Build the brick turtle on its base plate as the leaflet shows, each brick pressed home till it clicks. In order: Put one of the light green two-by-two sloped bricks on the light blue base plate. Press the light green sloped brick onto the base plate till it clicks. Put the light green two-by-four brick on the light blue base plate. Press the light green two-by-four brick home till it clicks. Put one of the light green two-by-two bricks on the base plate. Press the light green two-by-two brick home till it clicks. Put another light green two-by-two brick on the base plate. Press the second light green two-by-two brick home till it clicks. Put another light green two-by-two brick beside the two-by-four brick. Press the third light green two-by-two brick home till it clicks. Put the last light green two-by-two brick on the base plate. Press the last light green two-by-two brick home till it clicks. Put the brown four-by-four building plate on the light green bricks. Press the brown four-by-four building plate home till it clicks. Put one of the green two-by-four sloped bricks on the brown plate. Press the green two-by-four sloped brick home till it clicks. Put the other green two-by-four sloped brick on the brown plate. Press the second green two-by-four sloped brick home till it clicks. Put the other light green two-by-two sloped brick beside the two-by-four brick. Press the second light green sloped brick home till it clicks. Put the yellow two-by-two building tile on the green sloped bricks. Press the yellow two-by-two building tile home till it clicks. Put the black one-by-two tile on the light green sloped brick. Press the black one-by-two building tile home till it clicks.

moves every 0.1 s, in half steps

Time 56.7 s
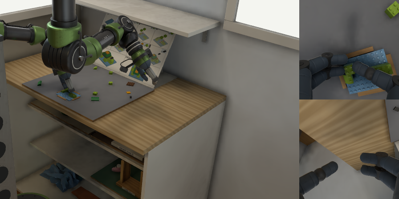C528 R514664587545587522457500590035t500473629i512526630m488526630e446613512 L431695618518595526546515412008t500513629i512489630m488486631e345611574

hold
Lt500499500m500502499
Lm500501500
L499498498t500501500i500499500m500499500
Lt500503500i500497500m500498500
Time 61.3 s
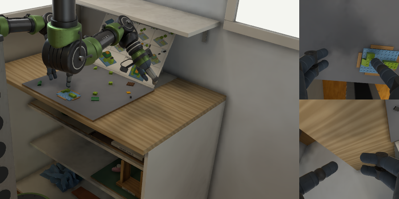C528 R514664587545587522457500590035t500473629i512526630m488526630e446613512 L420686623499600501577502437077t500549647i512455646m488455646e350611572

Lt500497499
L503494498
hold
L499498498
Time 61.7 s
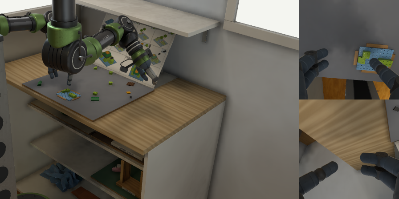C528 R514664587545587522457500590035t500473629i512526630m488526630e446613512 L421684623498600501577502437074t500546646i512455646m488455646e349611573

hold
L500498500t500497497i500505496m500505496
L514496515508500490500t500488486i500512486m500512486
L531494532516498481500t500487484i500513485m500512485
L554496554530496465500t500489488i500511489m500510489
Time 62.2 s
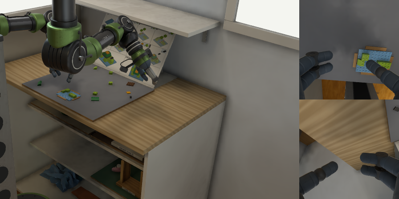C528 R514664587545587522457500590035t500473629i512526630m488526630e446613512 L423684625502600504578501437051t500535635i512467635m488467635e349611573

L571500571538494454500t500490495i500510496m500510496
L586504588539492448500t500490499i500510499m500510499
L595506599533490450500t500496499i500501499m500501499
L603508608525490464500t500494497i500504498m500504498
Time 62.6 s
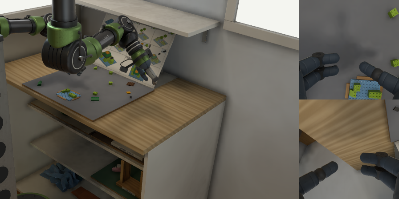C528 R514664587545587522457500590035t500473629i512526630m488526630e446613512 L436684637525594522579493439031t500525630i512477631m488476631e351612574

L605510612516488481500t500496500i500504500m500504500
L610512613513486502500t500496501
L611514610514484520500t500497501i500504501m500504501
L613518609522482533500t500495498i500504499m500504499
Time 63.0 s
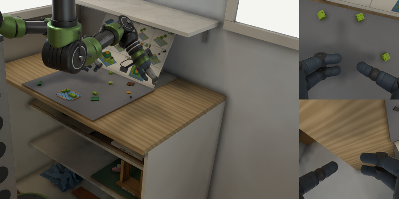C528 R514664587545587522457500590035t500473629i512526630m488526630e446613512 L452687655528591532583495444023t500520630i512480631m488480631e364613588

L610518604529480541500t500499500i500501500m500502500
L596518589531482535500
L576516568524486525500
L548512541515492514500
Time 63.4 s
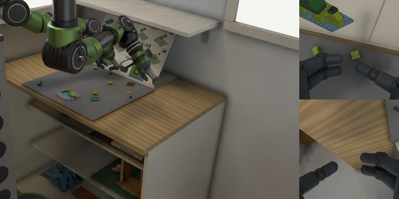C528 R514665587545587522457500590035t500473629i512526630m488526630e445613512 L466690669508589545586516452020t500519629i512482630m488482630e384609602

hold
hold
hold
hold
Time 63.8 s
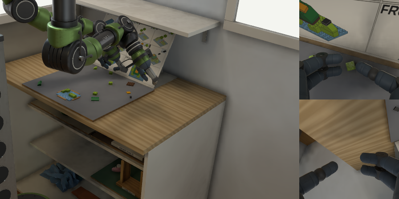C528 R514664587545587522457500590035t500473629i512526630m488526630e445613512 L470691673503587549587522455020t500519629i512482630m488482631e389607605

hold
L498514501502500499500
L497526502
L497532502
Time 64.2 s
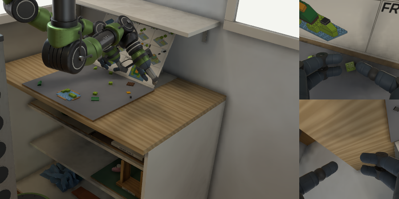C528 R514665587545587522457500590035t500473629i512526630m488526630e445613512 L470693673503587550587523455020t500519629i512482630m488482631e389606606

L497528499
L499518498500498500500
hold
hold
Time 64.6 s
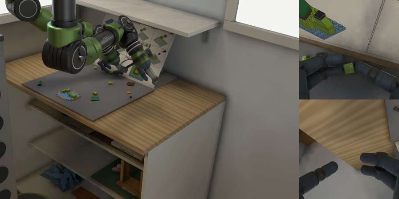C528 R514664587545587522457500590035t500473629i512526630m488526630e445613512 L470696673503586550587522456019t500518629i512482630m488482631e391606607

L496504498t500502501
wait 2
Lt500497501i500505500m500505500
hold
Lt500496501i500505500m500505500
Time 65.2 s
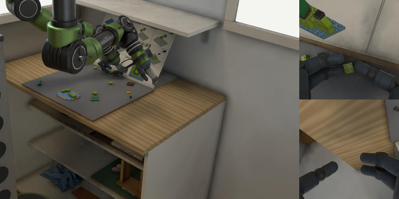C528 R514665587545587522457500590035t500473629i512526630m488526630e445613512 L470696673503587550587522456013t500516628i512485631m488485631e391606607

Lt500496501i500505500m500505500
Lt500501500i500500499m500501499
Lt500500499i500500499m500502498
L496498500
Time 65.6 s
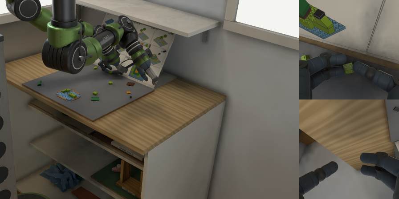C528 R514664587545587522457500590035t500473629i512526630m488526630e445613512 L470696673503587550587522456010t500514628i512487630m488486630e391606607

L497490499t500498500i500502500m500503499
L497480499
L499472498i500501500m500502500
L490470487498504497500
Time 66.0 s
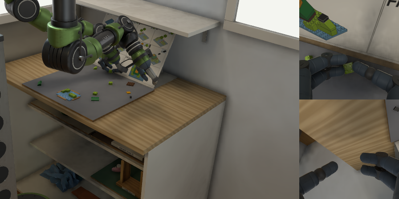C528 R514664587545587522457500590035t500473629i512526630m488526630e445613512 L470694673503587550587523456009t500514629i512489630m488486631e390606606

L476476468496508493500
L454482444492516486500m500503499
L435488420488526479500
L421488400486534476500
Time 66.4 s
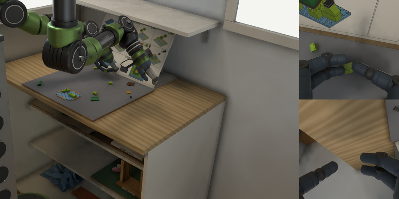C528 R514665587545587522457500590035t500473629i512526630m488526630e445613512 L464691665513588545584514448009t500514629i512489630m488486631e380610600

L416490392487538475500
L413490387490538480500
L415494386494536487500
L415494386499534494500
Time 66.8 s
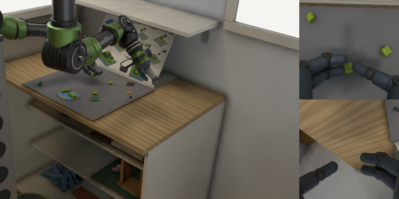C528 R514664587545587522457500590035t500473629i512526630m488526630e445613512 L451690647530588536573503432009t500514629i512489630m488486631e362613586

L416496385504532502500t500498499i500501500
L415498386510530508500m500503498
L415498383513528513500
L414500384517526516500
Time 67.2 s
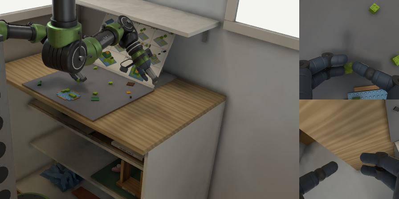C528 R514664587545587522457500590035t500473629i512526630m488526630e445613512 L438690630532588535561509421008t500513629i512489630m488486631e348611574

L415500383519524516500t500499500m500503499
L422504395518520515500i500499500
L433506412513514511500
L451512438509510506500
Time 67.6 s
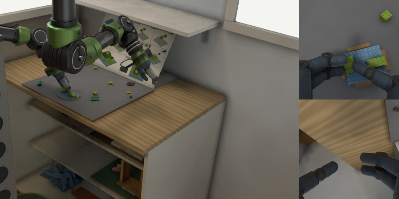C528 R514664587545587522457500590035t500473629i512526630m488526630e446613512 L428690615530587540552520417009t500514629i512489630m488487631e332607569

L471520464
L487522482
hold
hold
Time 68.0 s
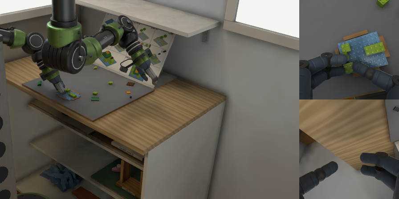C528 R514664587545587522457500590035t500473629i512526630m488526630e446613512 L424693611529586541550523416009t500514629i512489630m488487631e328605569

hold
hold
L503502501
L505504501500502500500
hold
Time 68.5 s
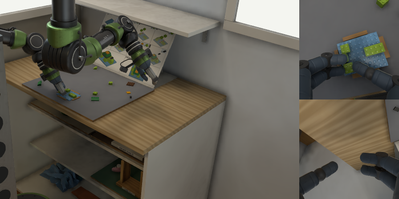C528 R514664587545587522457500590035t500473629i512526630m488526630e446613512 L425694611530587541550522416009t500514629i512489630m488487631e329605570

L504504502
L501506502
L500508500
hold
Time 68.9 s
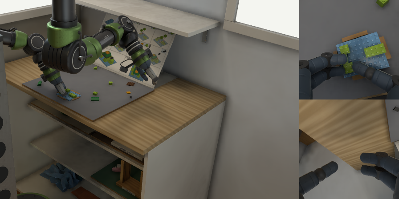C528 R514664587545587522457500590035t500473629i512526630m488526630e446613512 L425695612530587540549522416009t500514629i512489630m488487631e330606570

hold
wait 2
L502500499
hold
hold
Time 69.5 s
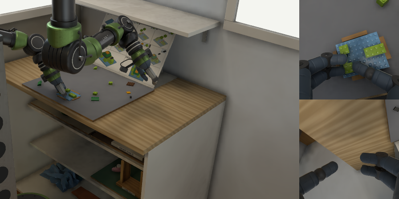C528 R514664587545587522457500590035t500473629i512526630m488526630e446613512 L425695611530587540549522416009t500514629i512489630m488486631e330606570

hold
Lt500497499i500501500
Lt500497498
hold
Lt500499499
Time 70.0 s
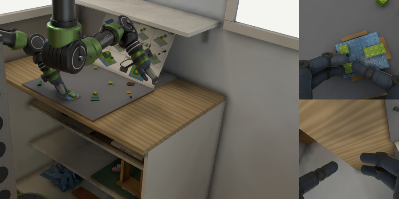C528 R514664587545587522457500590035t500473629i512526630m488526630e446613512 L425695612530587540549523416008t500513629i512489630m488486631e330606570

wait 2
Lm500501500
Lt500499500m500500501
Lt500501500i500498500m500498500
Lt500503500i500497500m500497500
Lt500504500i500495500m500496500
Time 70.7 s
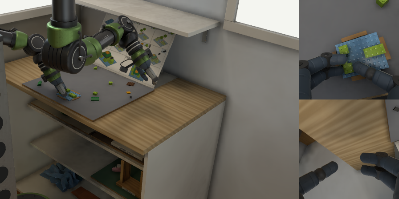C528 R514664587545587522457500590035t500473629i512526630m488526630e446613512 L425695612530587540549523416012t500515629i512487630m488484631e330606570

L499500498t500506500i500493500m500495499
hold
Lt500505501i500496501
Lm500499500
Lt500504502
Lt500504502i500499500
L499500498t500505502
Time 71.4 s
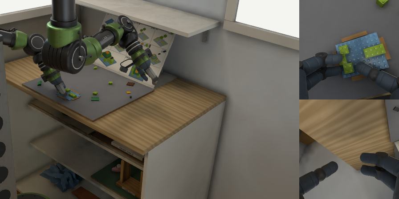C528 R514664587545587522457500590035t500473629i512526630m488526630e446613512 L425695612530587540549522416021t500519628i512481631m488480630e330606570

L499494498
L499484498
L496476500497496502500t500505502
L491472505490490506500t500501501
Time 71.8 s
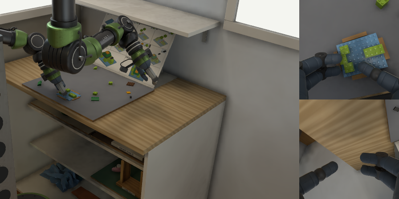C528 R514664587545587522457500590035t500473629i512526630m488526630e446613512 L425693611529587540549522416026t500524630i512480630m488480630e329606570

L481472511478480511500t500498500
L472476519468470517500t500497499
L465480523459464520500
L463482527453460523500
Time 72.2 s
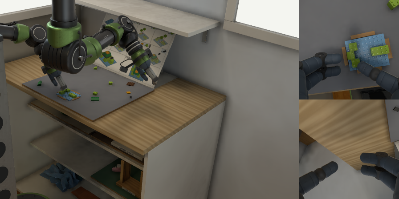C528 R514664587545587522457500590035t500473629i512526630m488526630e446613512 L422689614519593530558514420024t500522630i512480630m488480630e333606567

L461486528450458526500
L458490528450456526500
L465494523457462521500
L476496514
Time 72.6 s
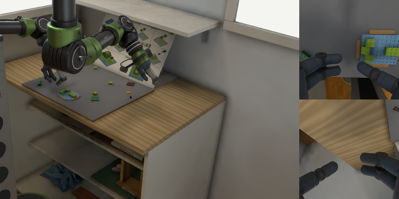C528 R514664587545587522457500590035t500473629i512526630m488526630e446613512 L415688617502600507574503433024t500521629i512480630m488480630e343609566

hold
hold
hold
hold
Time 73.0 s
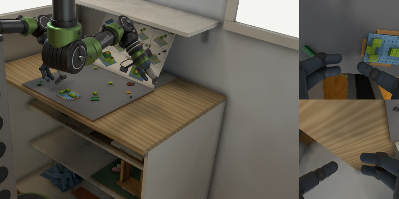C528 R514664587545587522457500590035t500473629i512526630m488526630e446613512 L414688618499600501577502437024t500521629i512480630m488480630e345609567

Lt500504500i500495500m500496500
L500500500498500501500t500513501i500487501m500487501
Lt500520512i500479512m500480512
Lt500520515i500484514m500484514
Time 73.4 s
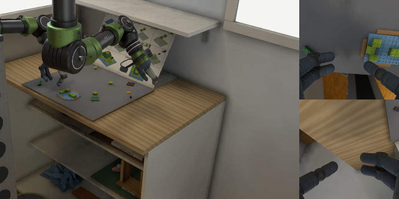C528 R514664587545587522457500590035t500473629i512526630m488526630e446613512 L414688618498600501577502437056t500537637i512464638m488464638e345610567

L500504500
L500508500t500506506i500495506m500494506
L499514498i500496503
L497520499t500500501
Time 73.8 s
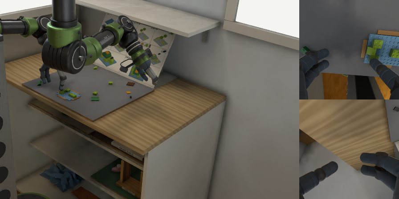C528 R514664587545587522457500590035t500473629i512526630m488526630e446613512 L414689618498600500577502437074t500547646i512456646m488456647e346610568

L499524498
L497526499
L497532499
L497534499
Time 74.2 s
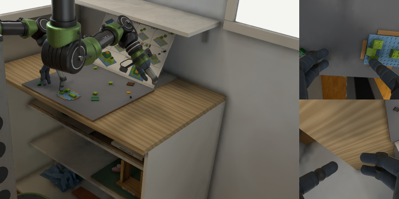C528 R514664586545587522457500590035t500473629i512526630m488526630e446613512 L414691618501600499577499436073t500545644i512455647m488455647e346610568

L497534499t500501501
hold
Lt500502502
L496528500t500503502
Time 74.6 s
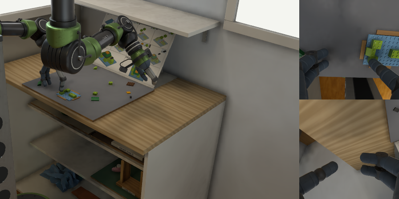C528 R514664586545587522457500590035t500473629i512526630m488526630e445613512 L414691618503600497577496436072t500544644i512455647m488455647e347610568

L496520500t500503503
L496508500t500504503
L496498500
L497490499t500504502
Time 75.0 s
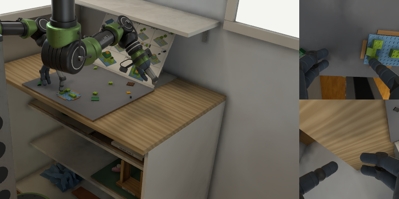C528 R514664587545587522457500590035t500473629i512526630m488526630e445613512 L414690618502600498577498436073t500546646i512455647m488455647e347610568

L501482497
L503474493506500506500
L510468489
L514468485t500500499
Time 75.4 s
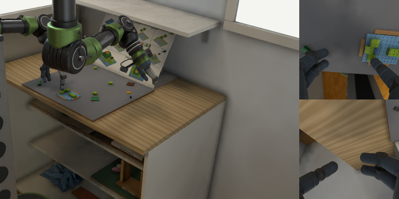C528 R514664587545587522457500590035t500473629i512526630m488526630e446613512 L415687618499600501577501436076t500548647i512455647m488455647e345610567

L512476486t500498499
Lt500498499
hold
hold
hold
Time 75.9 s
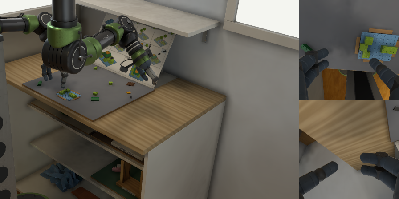C528 R514664587545587522457500590035t500473629i512526630m488526630e446613512 L416685616498600501577502436074t500546646i512455647m488455647e344609568

L499480498
L499460498
L497442499
L497438499
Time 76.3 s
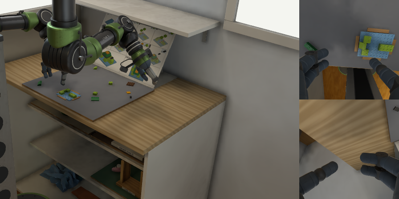C528 R514664587545587522457500590035t500473629i512526630m488526630e446613512 L416680616499600501577502436074t500546646i512455647m488455647e343609567

L497454499
L500472500
hold
hold
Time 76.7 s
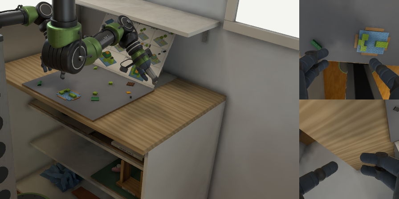C528 R514664587545587522457500590035t500473629i512526630m488526630e446613512 L416674616498600501577502436074t500546646i512455647m488455647e343609566

hold
L499500498
hold
Lt500504501i500496501m500495501
Lt500514502i500486502m500486502
Lt500522501i500477501m500482501
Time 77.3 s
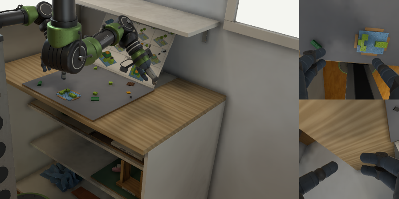C528 R514664587545587522457500590035t500473629i512526630m488526630e446613512 L416674616498600501577502436092t500555648i512446648m488446649e343609567

Lt500521499i500477499m500477499
Lt500515498i500485498m500483498
Lt500508498i500493498
Li500497499
hold
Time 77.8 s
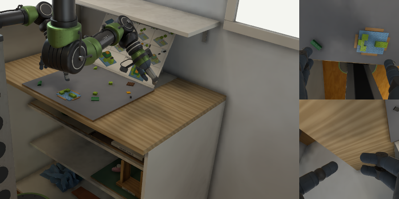C528 R514664587545587522457500590035t500473629i512526630m488526630e446613512 L416674616498600501577502436126t500575646i512426646m488426647e343609567

L500498500t500496500i500504500m500504500
L509498504502498496500t500488500i500512500m500512500
L519498507506498491500t500488500i500512500
L526500512509496488500t500489499i500511499m500510499
L530500515511496484500t500489500i500511500m500510500
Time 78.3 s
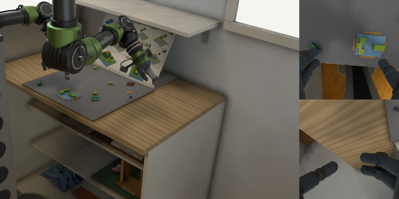C528 R514664587545587522457500590035t500473629i512526630m488526630e446613512 L418674617501600502578501437108t500563646i512438647m488438647e343609567

L536502518512494481500t500489500i500512500m500511500
L542504519512494477500t500488500i500512500m500511500
L548506522512494474500t500489500i500512500m500511500
L552508525514492473500t500489500i500512500m500511500
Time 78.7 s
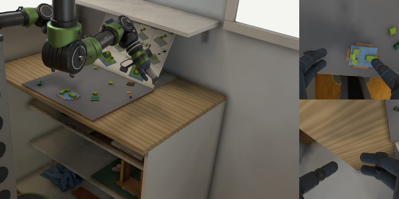C528 R514664587545587522457500590035t500473629i512526630m488526630e446613512 L424675620510599508579497439080t500549646i512452647m488451647e343609567

L556508527514492473500t500488500i500512500m500511500
L556510527514490473500t500488500i500512500m500512500
L559512528510490478500t500488500i500512500m500512500
L559512528506490480500t500488500i500512500m500512500
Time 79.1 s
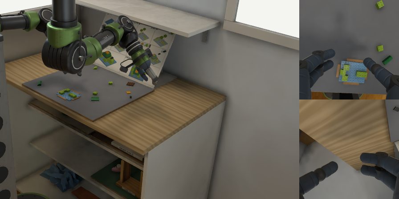C528 R514664587545587522457500590035t500473629i512526630m488526630e446613512 L434676625525595517581489443049t500533646i512468647m488466647e343610569

L560512529504492484500t500487500i500512500m500513500
L561512528503492486500t500495500i500503500m500509500
L563514530501490495500t500493498i500506499m500506499
L564514529498490501500t500496500i500504500m500504500
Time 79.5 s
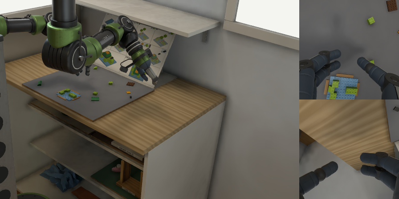C528 R514664587545587522457500590035t500473629i512526630m488526630e446613512 L444679630531593520583484446028t500523645i512477647m488478647e348611574

L563514530497488507500t500493498i500505499m500505498
L563514530496490512500t500485494i500511496m500512496
L563514530495490515500t500497499i500503499m500503499
L564514529495490519500t500494499i500506499m500505499
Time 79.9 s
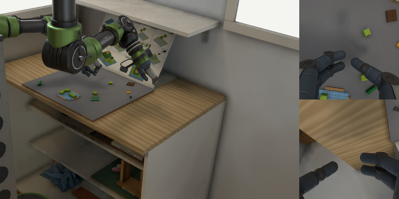C528 R514664587545587522457500590035t500473629i512526630m488526630e446613512 L452681634526595519586487451009t500512642i512486644m488486644e357613582

L564516529496488524500t500508504i500495503m500495503
L564516529497488525500m500496502
L561516528497488525500t500507502
L556514527497490523500i500498500
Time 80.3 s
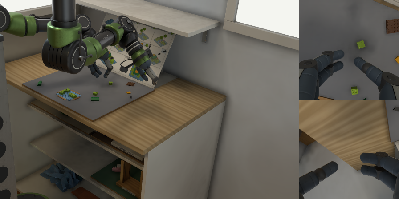C528 R514664587545587522457500590035t500473629i512526630m488526630e445613512 L462684639513597518590496456018t500518645i512483647m488483646e370612591

L548514522497492518500
L538514517499494514500
L532514514499496510500
L526514512501498509500
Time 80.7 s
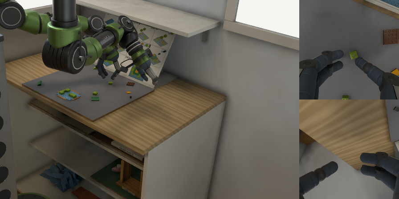C528 R514665587545587522457500590035t500473629i512526630m488526630e445613512 L470687643502598517592505461020t500519645i512482646m488482647e380610597

L518510510
L510504505
hold
hold
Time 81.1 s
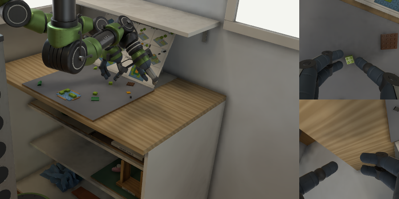C528 R514665587545587522457500590035t500473629i512526630m488526630e445613512 L472688644499598517592508461020t500519645i512482646m488482647e384609599

hold
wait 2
L497514499
L496526500
L496532500
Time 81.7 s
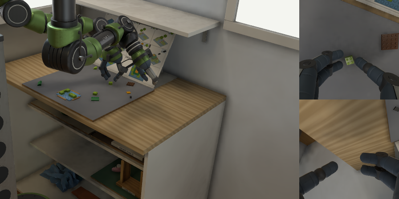C528 R514665587545587522457500590035t500473629i512526630m488526630e445613512 L472689644499598518592508461020t500519645i512482646m488482647e385609599

L496530500
hold
hold
L497504499
